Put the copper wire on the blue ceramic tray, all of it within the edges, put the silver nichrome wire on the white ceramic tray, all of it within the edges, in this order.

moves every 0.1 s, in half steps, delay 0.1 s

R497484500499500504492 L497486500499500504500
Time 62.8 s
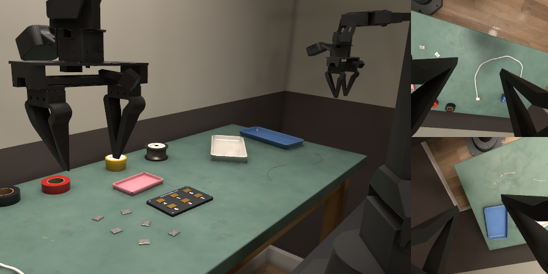C516 R598547537502600500438502421066 L466541359503600500438502422066

R492496494499510504500
R487516485500526503485
R475538471502548504500
R467558454502566504485
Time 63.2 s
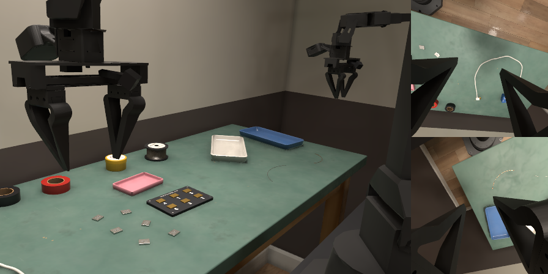C516 R596549536502600500429501430043 L466541359503600500438501422066

R460568444502576504500
R453570439502582507492
R451570442501584508500
R449570445501586511500
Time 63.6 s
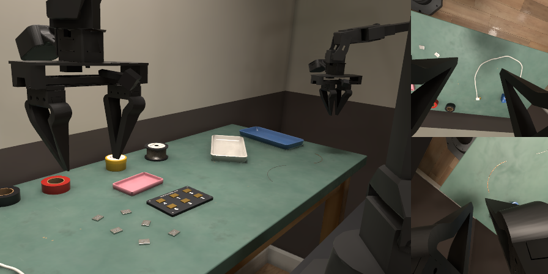C516 R590562528502600502405502470020 L466541359503600500438501422066

R458566456500580510500
R471564465502568507500
R481550478501552506500
R488538486501538506500
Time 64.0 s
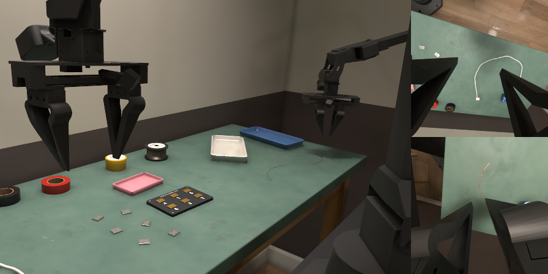C516 R586573522501600502400500508020 L466541359503600500438501422066

R493522492499524504500
R496512495500514503500
R496502495500508503500
hold
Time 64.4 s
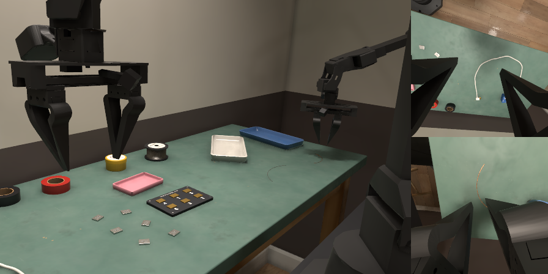C516 R585578521500600502402499522020 L466541359503600500438501422066

hold
hold
R500502493500500503493
R503514492
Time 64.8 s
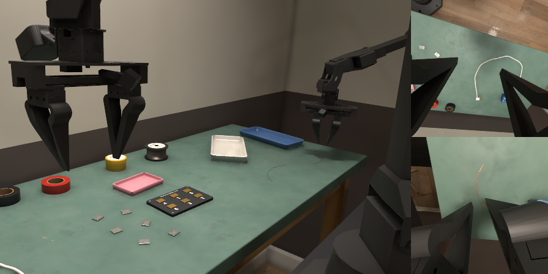C516 R585579521500600503403499523019 L466541359503600500438501422066

R503528492
R500536493
R499538494
R499536494
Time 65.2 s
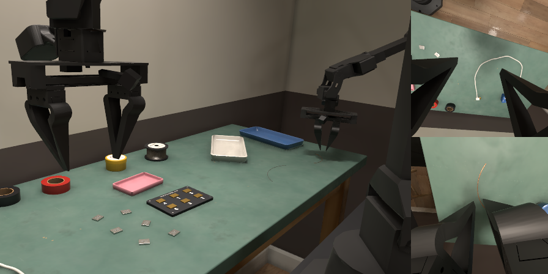C516 R586584521499600503403499523013 L466541359503600500438501422066

R499530494
R496522495
R496512495
hold
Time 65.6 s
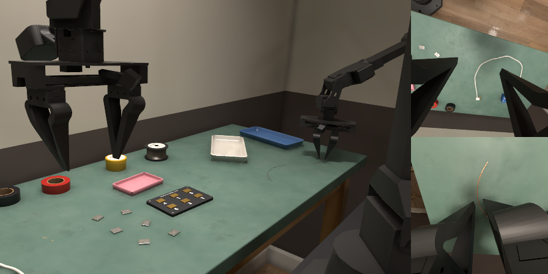C516 R586590521499600503403499523013 L466541359503600500438501422066

hold
R498498496499500502486
hold
hold
hold
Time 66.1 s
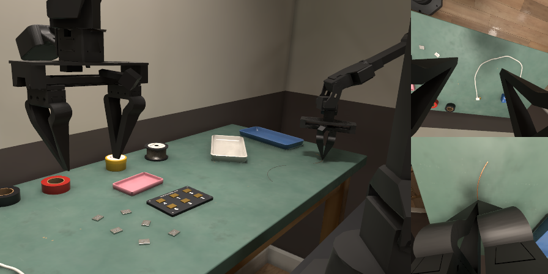C516 R586590521500600503403499523000 L466541359503600500438501422066

R494494498
R488472496500500507500
R482444494498500509500
R482418494
R481392495499500512500
R481380495
R485382496
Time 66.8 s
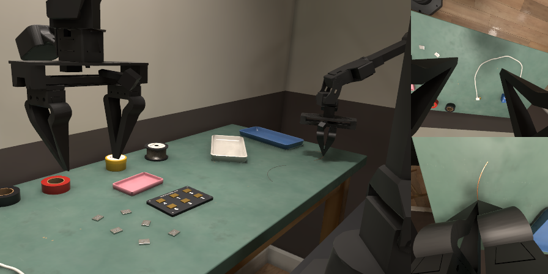C516 R586585521501600503403500523000 L466541359503600500438501422066

R488402496
R488422496
R486440495
R486452495
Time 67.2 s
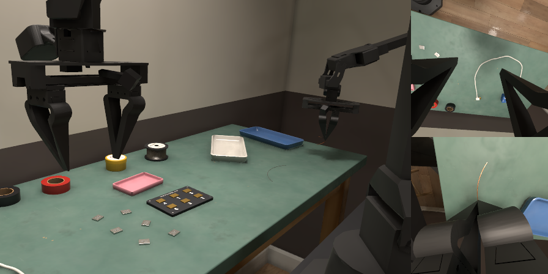C516 R586575521500600503403499524000 L466541359503600500438501422066

hold
hold
R472468517500484507500
R457478543499466504500
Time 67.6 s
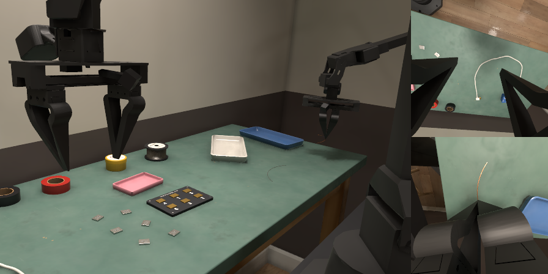C516 R586574521500600503402499522000 L466541359503600500438501422066

R437482575500442503500
R425488604502430501500
R417480618500420503500
R415474621500416503500
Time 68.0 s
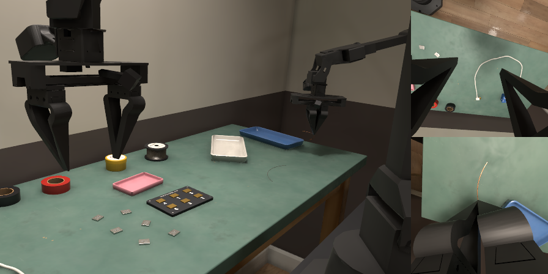C516 R577574533500600503401501483000 L466541359503600500438501422066

R413474620500412503500
R414476616500414503500
R423484600500424503500
R438492584502438504500
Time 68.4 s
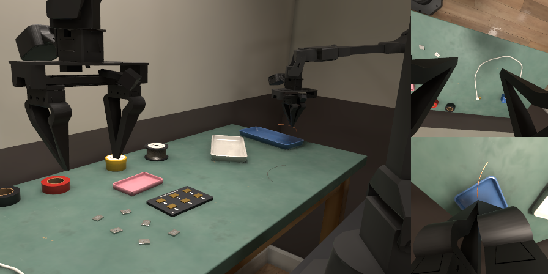C516 R566573549500600503419502442000 L466541359503600500438501422066

R455500556501460506500
R466504534
R479502517501492506500
R488498509
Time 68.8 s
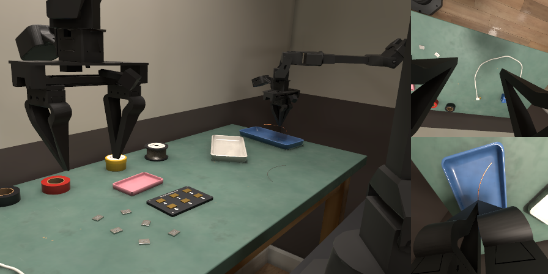C516 R559577558500600503434503425000 L466541359503600500438501422066

hold
hold
hold
R496484505500500503500
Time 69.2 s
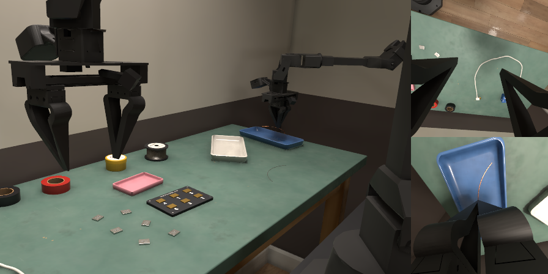C516 R559578558499600503434502425000 L466541359503600500438501422066

hold
hold
hold
hold
hold
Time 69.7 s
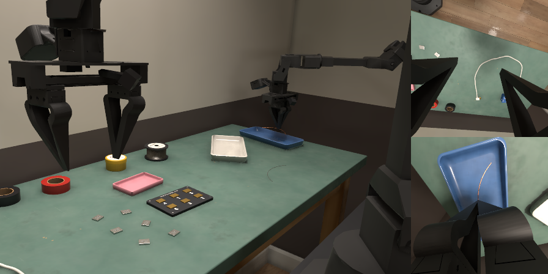C516 R559579558501600503434503425000 L466541359503600500438501422066

hold
hold
hold
hold
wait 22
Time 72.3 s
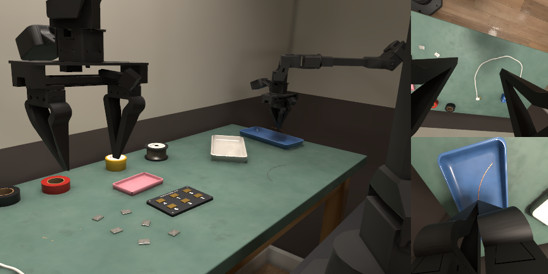C516 R559579558501600503434503425000 L466541359503600500438501422066

hold
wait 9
R495496504499494504500
R496512505500488503500
R498528503500486503500
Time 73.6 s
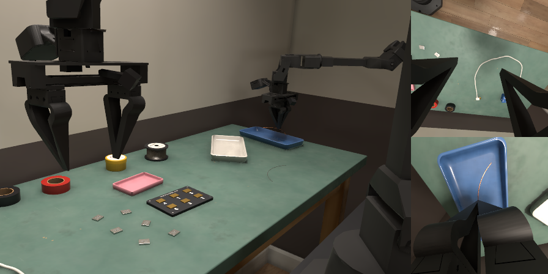C516 R559579558500600503435502424000 L466541359503600500438501422066

R498534503502488501500
R498528503500492503500
R498522503
R498512503
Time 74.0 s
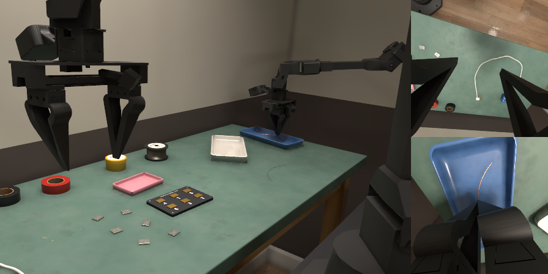C516 R559585558500600503440503420000 L466541359503600500438501422066

R498504503
R496498505
R496492505500500503510
R496490505500500503507
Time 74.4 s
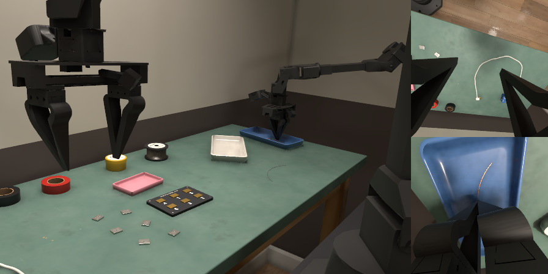C516 R559588558500600503440503420000 L466541359503600500438501422066

hold
hold
R496488505500500503510
hold
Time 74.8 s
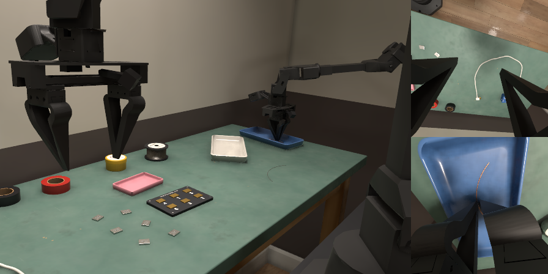C516 R559589558500600503440503420004 L466541359503600500438501422066

hold
hold
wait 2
R489444504500500507500 L512492524501506506500
R485404503501500511512 L527498551501514506493
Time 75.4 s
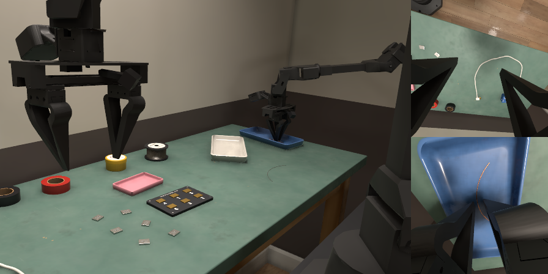C516 R560589558500600503440503420014 L466541359503600500438501422066

R489364504 L549504588501524506500
R497336508502500514517 L564506617502532507495
R511322509 L576510631504536505500
R524330511501500511507 L579514634504538505495
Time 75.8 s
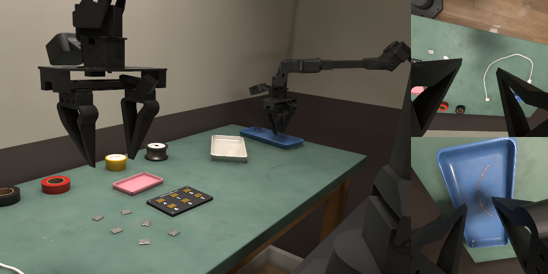C516 R560580558502600503440503420043 L471543369502600500431501428054

R530348513 L580514632504538505500
R532370514 L579516631504538505495
R526396515 L579518631502538504500
R521418511 L577522632502538501495
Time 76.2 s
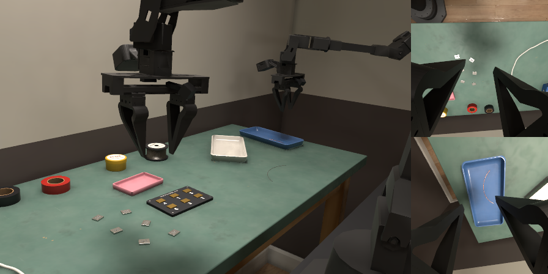C516 R565560559500600503440503420050 L485548393502600500416502446044

L578520635503540502500
L577520637505540504495
L577518637505538504500
L577516637503538502495
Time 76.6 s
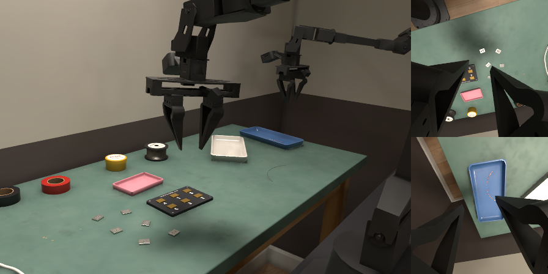C516 R567557560500600503440503420050 L495551411501600500407502463034

L574514637505538504500
L573512639505538504495
L571512640506538505500
L574512640505538504496
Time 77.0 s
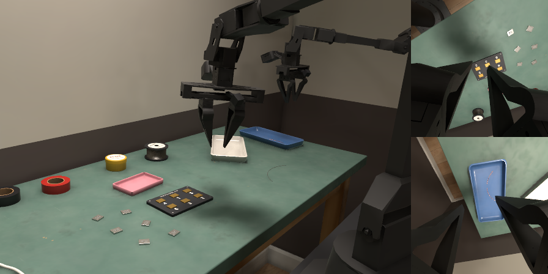C516 R567557560500600503440503420050 L508556431502600500401502483024

L574512640505540504500
L575514638506540502500
L577512640506542502500
L580510639506540502500
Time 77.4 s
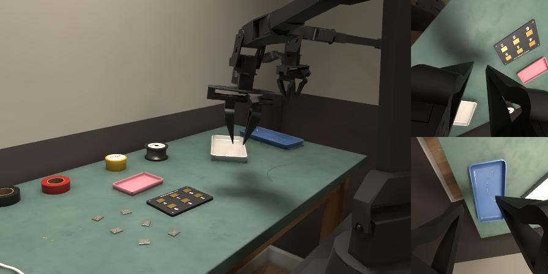C516 R567557560500600503440503420050 L520560452501600500400501504020

L581508640506540502500
L581506640506540502500
L580508639506540502500
L577512632506538502500
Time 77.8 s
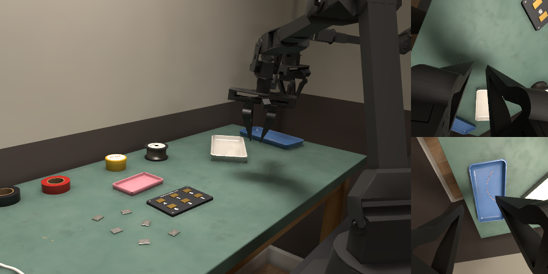C516 R567557560500600503440503420050 L533565475501600500404501528020

L566520614506534502500
L553528591506530502500
L535530562506522502500
L521526539504516501500
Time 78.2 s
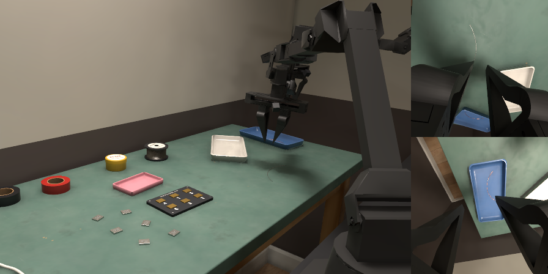C516 R567557560500600503440503420050 L543572492501600500411501545020

L509514522504510501500
L503502515
L503492512506504502500
hold
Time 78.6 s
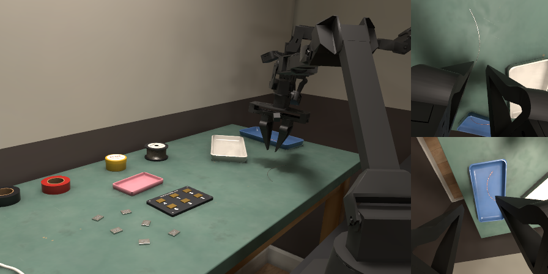C516 R567557560500600503440503420050 L545577494501600499413501550020

hold
hold
L501480508508500496493
L497484508513498493500
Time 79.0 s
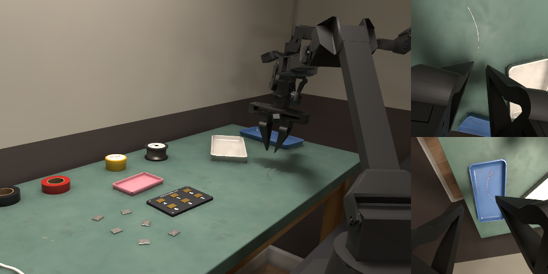C516 R567557560500600503440503420050 L544577494500600499413500550019

L496510505511498489500
L490530503509496489500
L489532504
L489536504
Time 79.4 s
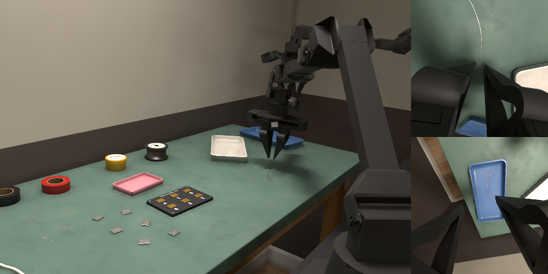C516 R567557560500600503440503420050 L545582494506600502413504549013

L493534502
L495524504
L495510504
hold
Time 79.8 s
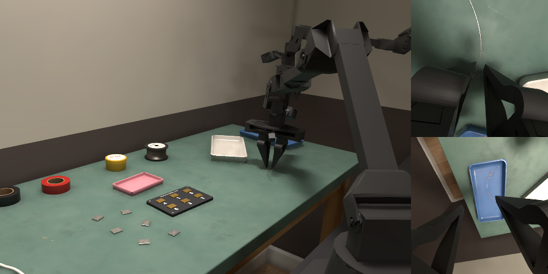C516 R567557560500600503440503420050 L544589494506600503413504549013

hold
hold
L495492504503500500487
hold
hold
